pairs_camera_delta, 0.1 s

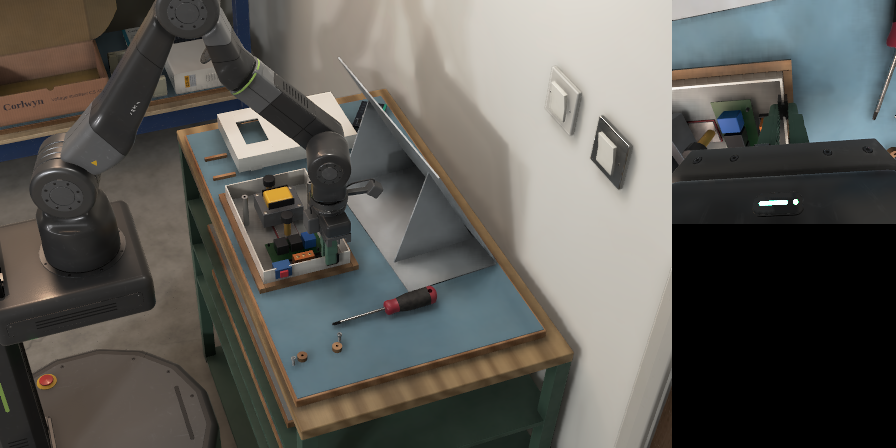R -13 58 1904, 0 75 66, 35 62 -70, 10. Base. Camera 1370, 1 -75 -66

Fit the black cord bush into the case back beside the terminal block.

position x=+0 y=+7 z=+7 rotation rx=+0.1 ry=-0.2 rz=+0.3 grip=-10 | base forward=+0 left=+0 turn_left=+0.0
